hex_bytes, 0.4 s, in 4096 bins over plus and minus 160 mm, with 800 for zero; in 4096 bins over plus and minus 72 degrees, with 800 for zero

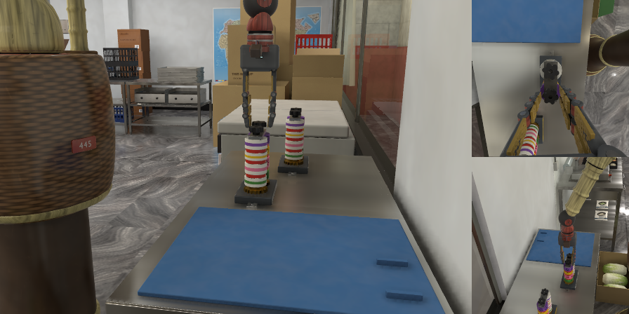R 59 169 1053, 0 100 0, -99 0 13, 42. Base. Camera 361, 0 25 97, 100 0 0

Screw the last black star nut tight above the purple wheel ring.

8007FD7F77FD7FF67CFFF800800800
